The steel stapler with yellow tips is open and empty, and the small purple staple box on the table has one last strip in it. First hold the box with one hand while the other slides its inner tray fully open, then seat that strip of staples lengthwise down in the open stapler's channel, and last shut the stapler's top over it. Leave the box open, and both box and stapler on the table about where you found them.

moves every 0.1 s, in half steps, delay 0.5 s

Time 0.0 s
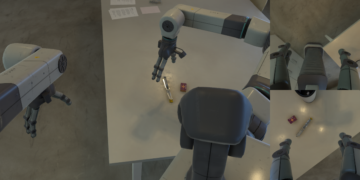C548 R534670439500600500438500421126t500425646i512574647m488574647e619605399 L431648358500600500561500579126t500575645i512426647m488426647e440562265

R501496498 L501498496
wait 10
R504498499500498500500
R509498502502494499500e501508502
R514498504502490499500e506508498
R517500507502486499500e508512498 L501496498
R520504511500482500500e504518501
R523504514500478500500e510518497
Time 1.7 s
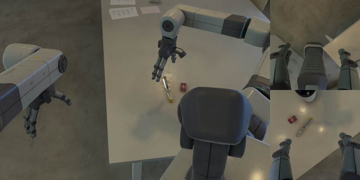C548 R534670439500600500439500421126t500425646i512574647m488574647e619606399 L431648358500600500562500579126t500575645i512426647m488426647e440562265

R526504515502474499500e510520497
R528506517502472499500e510522497
R528508517502468499500e510522497
R529512514500466500500e510526497
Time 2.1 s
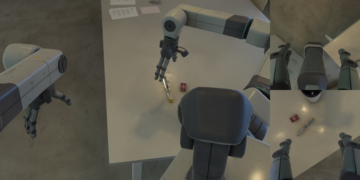C548 R537670441500600501445501416126t500425646i512574647m488574647e620606398 L432648358500600500562500579126t500575645i512426647m488426647e440562265

R527514515500466500500e508522498
R527514515500464500500e508524498
R525516513500464500500e508526498
R522514510500464500500e502526501
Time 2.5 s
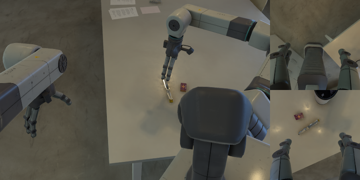C548 R542672445500600501462501407126t500425646i512574647m488574647e623608396 L432648358500600500562500579126t500575645i512426647m488426647e440562265

R519516509501466498500e501520502
R517516507500468500500e501522502
R514514506500470500500e501522502
R512512507500474500500e501520502
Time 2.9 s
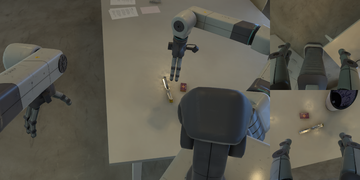C548 R548676449500600501487501401126t500425646i512574647m488574647e625612395 L432648358500600500562500579126t500575645i512426647m488426647e440562265

R509510503500478500500e499514502
R507508502500480500500e499514502
R506504500500486500500
R504502499500492500500
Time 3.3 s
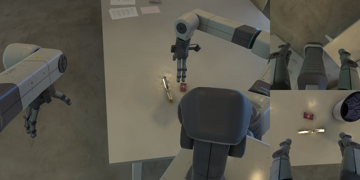C548 R551680451500600500511500401126t500425646i512574647m488574647e627617394 L431648358500600500562500579126t500575645i512426647m488426647e440562265

R501500498500496500500
hold
hold
R501496498
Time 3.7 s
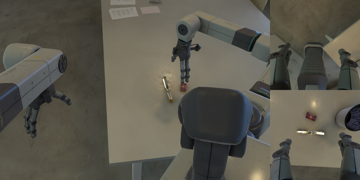C548 R553683453500600500527500404126t500425646i512574647m488574647e627620394 L432648358500600500562500579126t500575645i512426647m488426647e440562265

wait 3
R501492496
R500492494
hold
hold
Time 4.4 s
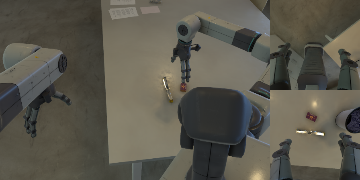C548 R554683453500600500529500404126t500425646i512574647m488574647e627620394 L432648358500600500562500579126t500575645i512426647m488426647e440562265

hold
R504500499500496500500t500504500i500496500m500496500 L504502501504508499500t500495500i500505500m500505500e483514499
R504502501500492500500t500510500i500490500m500490500 L510506505509518495500t500490500i500510500m500510500e464526492
R507508502500484500500t500512500i500489500m500489500 L517512509517534493500t500488500i500512500m500512500e456530484
R507512502502478499500t500510499i500489499m500489499 L524518516522546491500t500490500i500511500m500511500e457532484
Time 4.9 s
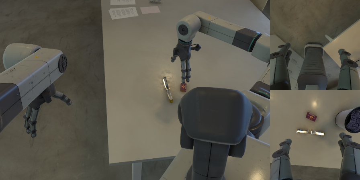C548 R553683452500600500529500404126t500425646i512574647m488574647e628620394 L432648358500600500562500579126t500575645i512426647m488426647e440562265

R511516503502472499500t500507500i500489500m500489500 L534524523530560489500t500492500i500511500m500511500e453538483
R516520506500466500500t500506500i500489500m500489500 L540530530536572489500t500494500i500511500m500511500e447550483
R517522507500464500500t500505500i500488500m500488500 L541532532544576493500t500495500i500511500m500511500e444558481
R517524507500464500500t500506500i500489500m500489500 L543536531547576496500t500494500i500509500m500509500e445566483
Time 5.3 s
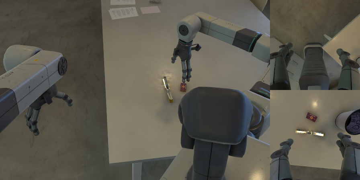C548 R554684453500600500533500406117t500432646i512566647m488566647e628620393 L433649359502600504568496573116t500568646i512434647m488434647e437564264

R514524506500464500500t500507500i500489500m500489500 L543534533552574499500t500493500i500504500m500504500e450568486
R514522506502464499500t500508500i500488500m500488500 L543532533554572505500t500492500i500503500m500503500
R517524507502462499500t500509500i500488500m500488500 L543536531557568510500t500501500i500502500m500502500
R517522507500462500500t500509500i500495500m500495500 L543534533560566513500t500494500i500510499m500510499
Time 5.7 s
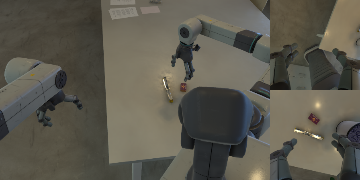C548 R557688454500600500553500415093t500442646i512553647m488553647e628620393 L440654366515596522592478532092t500557646i512448647m488448647e427572259

R517524507500462500500t500509500i500495500m500495500 L543536533563564514500t500498500i500501500m500501500
R514524506500462500500t500509500 L543538533567560520500t500495500i500502500m500502500e472594504
R514524506500464500500t500502500i500499500m500499500 L543536533570552523500t500489499i500505500m500505500e479594506
R515524508502464501500t500506499i500493499m500493499 L546536534573550526500t500500499i500498500m500498500e484606509
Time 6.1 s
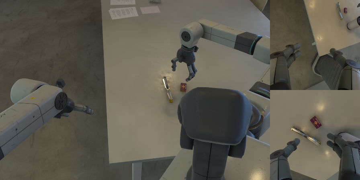C548 R560694456500600500573500432071t500451646i512539647m488539647e628620393 L450662373531585543594479473078t500549646i512454647m488454647e417585256

R514524506502468499500t500502500i500499500m500499500 L545538532573546528500t500502500i500496500m500496500e491614511
R512522505500472500500t500505500 L543534533574540530500
R509524503500476500500t500507499i500497499m500497499 L543534531572532530500
R509522502500482500500t500503500i500501500m500501500 L540534530568526532500
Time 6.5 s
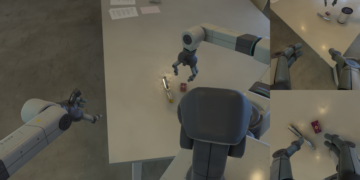C548 R563699458500600500589500454054t500461646i512533647m488533647e628620393 L459669381545566560573513433071t500546646i512458647m488458647e410603255

R504514501500490500500 L537530526566520530500
R504510499 L537528524563516529500
R501506498502498501500 L535526525561514528500
L532526524559510528500
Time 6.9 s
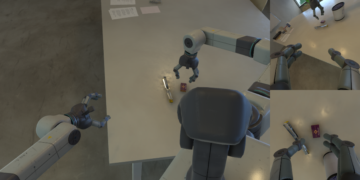C548 R566705460500600500597500475048t500465646i512531647m488531647e628620393 L468677389555541573543561433073t500546646i512456647m488456647e408625257

R501498498500500500500 L529524520554506526500
L523518514541504519500
L516510510529504512500
L507504504515502508500
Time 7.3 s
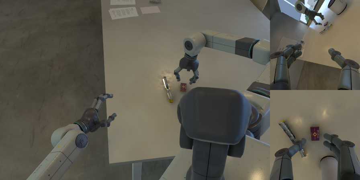C548 R567709461500600500598500482047t500468646i512531647m488531647e627621394 L476683396559519578518591464073t500546646i512455647m488455647e414655257

hold
R499496496
hold
hold
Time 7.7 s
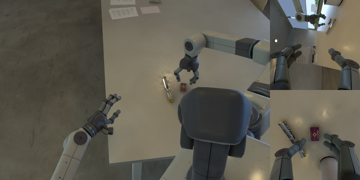C548 R567709461500600500598500482047t500467646i512531647m488531647e627621394 L481687400561502579502600496073t500546646i512455647m488455647e432681258

hold
L501494496
L503492495
hold
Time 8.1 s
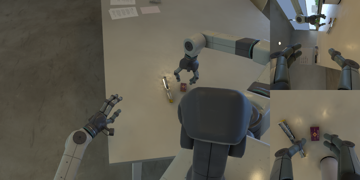C548 R567709461500600500598500482047t500467646i512531647m488531647e627621394 L482688401562500579500600500073t500546646i512455647m488455647e436684258

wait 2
R499504498
R499514498
R500528500
R502536499
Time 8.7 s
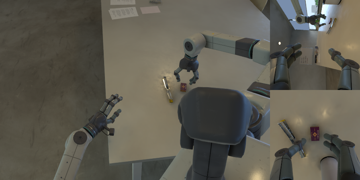C548 R567709461500600500598500482047t500467646i512531647m488531647e627621394 L482687401562501579500600499073t500546646i512455647m488455647e435684258

R499536498
R501532498
R499522498
R501514496
hold
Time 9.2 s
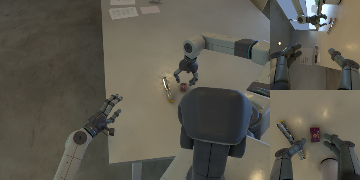C548 R567713461500600500598500482047t500467646i512531647m488531647e626621395 L482687401562501579500600499073t500546646i512455647m488455647e435684258

R501498498
hold
hold
Rt500503500i500497500m500497500
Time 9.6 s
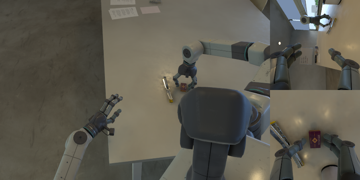C548 R567720461500600500598500482047t500467646i512531647m488531647e624622397 L482687401562501579500600499073t500546646i512455647m488455647e435684258

Rt500505500i500495500m500495500
Rt500505500
Rt500505500i500495500m500495500
Rt500505500i500495500m500495500
Rt500505500i500495500m500495500
Rt500505500i500495500m500495500
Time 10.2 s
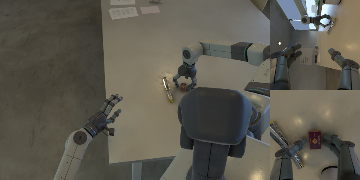C548 R567721461500600500598500482046t500468646i512531647m488531647e624622397 L482687401562501579500600499073t500546646i512455647m488455647e435684258

Rt500505500i500495500m500495500
Rt500501500i500499500m500499500
Rt500504498i500498499m500498499
Rt500508497i500495498m500495498
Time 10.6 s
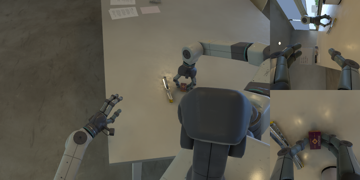C548 R567721461500600500598500482034t500474646i512525647m488525647e624622397 L482687401562501579500600499073t500546646i512455647m488455647e435684258

hold
hold
Ri500495499
Rm500495499
hold
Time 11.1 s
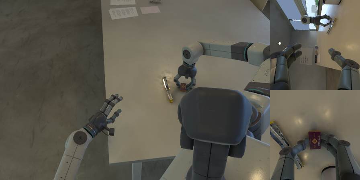C548 R566721461500600500598500482028t500477646i512522647m488522647e624622397 L482687401562501579500600499073t500546646i512455647m488455647e435684258

hold
R499484496
R496470495500496500500
R489454491500486500500
R476444482500474500500
R460440470500458500500e505502496
R446442460500444500500e500506500
R434448455500432500500
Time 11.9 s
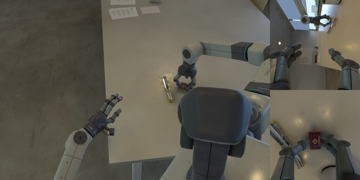C548 R566720461500600500598500482027t500478645i512522646m488522646e624622397 L482687401562501579500600499073t500546646i512455647m488455647e435684258

R429454451500424500500
R426458447500420500500
R425458445500420500500
R426458447500422500500
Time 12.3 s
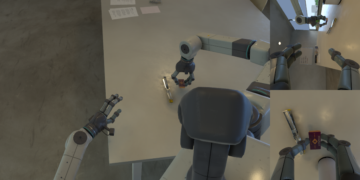C548 R560709457500600500600500505027t500478645i512522646m488522646e626621395 L482687401562501579500600500073t500546646i512455647m488455647e435684258

R426456447500420500500
R424458448500420500500
R426458447498420501500
R426458447498420501500
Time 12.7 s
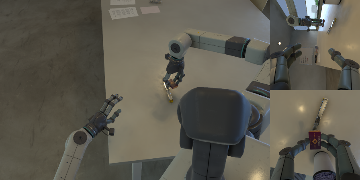C548 R545700447500600501582500557027t500478645i512522646m488522646e624622397 L482687401562501579500600499073t500546646i512455647m488455647e435684258

R424456448500418500500
R424458448500420500500e441506534
R426458447500420500500e439500533
R427456447500422500500
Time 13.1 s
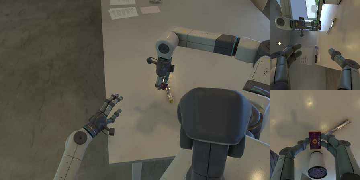C548 R530692436500600501539500592027t500478645i512522646m488522646e618623401 L482687401562501579500600499073t500546646i512455647m488455647e435684258

R428460449500424500500
R434462453500430500500
R446468460500440500500
R459474468500456500500
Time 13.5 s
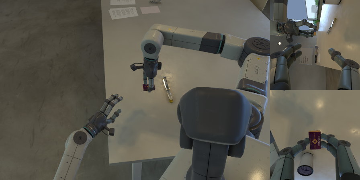C548 R514684426500600500481500598027t500478645i512522646m488522646e608625408 L482687401562501579500600500073t500546646i512455647m488455647e435684258

R475482480500472500500
R488490489501486502500
R496496495
R501498498500500500500
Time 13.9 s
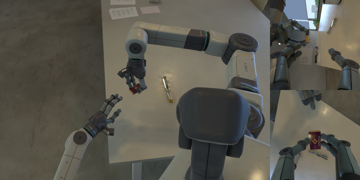C548 R500676416500600500434500575027t500478645i512522646m488522646e595625413 L482687401562501579500600499073t500546646i512455647m488455647e435684258

R501496498
hold
hold
L505496503
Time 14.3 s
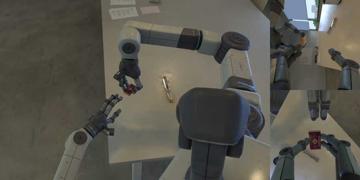C548 R495674413500600500421500562027t500478645i512522646m488522646e588625415 L482687401562501579500600499073t500546646i512455647m488455647e435684258

L511496509502500499500e509496516
L517498516
L520498519
R499498496 L520498517
L512496513
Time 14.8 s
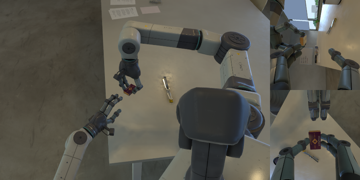C548 R495674413500600500421500562027t500478645i512522646m488522646e588625415 L482687401562501579500600499073t500546646i512455647m488455647e435684258

L511494507
L508496506
L506496505
L506496505
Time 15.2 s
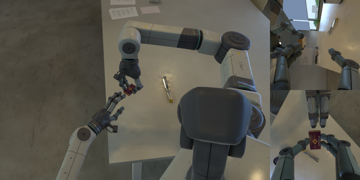C548 R495674413500600500421500562027t500478645i512522646m488522646e589624415 L486687405562500579500600500073t500546646i512455647m488455647e437683262

hold
Li500499500
L503496497500500500500
hold
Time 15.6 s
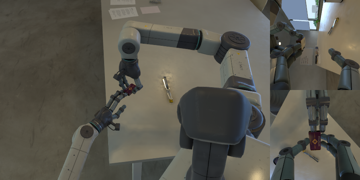C548 R495674413500600500421500562027t500478645i512522647m488522646e588624415 L487687407562500579500600500074t500546646i512455646m488455647e439683264

L501496498t500498498i500501500m500503497
L495496491t500493492m500508490
L490494480t500489487m500512485
R501498498500510500500 L482492470t500489486m500511488
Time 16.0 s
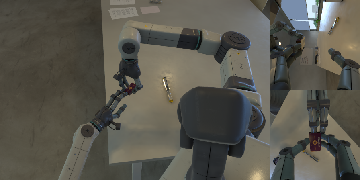C548 R495674413500600500421500562027t500478645i512522647m488522646e588624415 L487687407562500579500600500074t500546646i512455646m488455647e439683265

R501496498500522500500 L479486465t500491491m500510493
R501496498500540500500 L485474471m500510498e475488478
R501496498500558500500 L494464481m500511499e472480490
R501498498500576500500 L503456489t500498500m500505500
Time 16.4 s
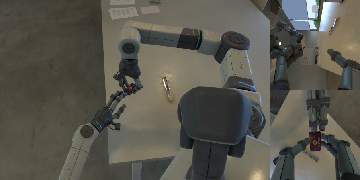C548 R495674413500600500421500562027t500478645i512522647m488522646e588624415 L487687406562499579500600500065t500541641i512456646m488462640e439683265

R501498498500588500500 L506458492t500498500m500504500
R501496498500594500500 L504464493t500497500m500502500
R499496498502598499500 L505476494t500496500
R499496496502602499500 L503486495t500496500
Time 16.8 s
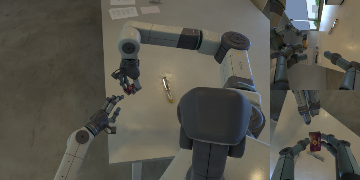C548 R495674412500600499436500577027t500478645i512522647m488522646e588624415 L484684401562500579500600500047t500530630i512456646m488475631e435683259

R499496496500600500500 Lt500496500
R501496498500602500500e498496501 Lt500494499i500505500m500503499
R501498496500600500500 L506494498t500499500i500500497m500501500
R501498496502600499500 Lt500498500i500504489
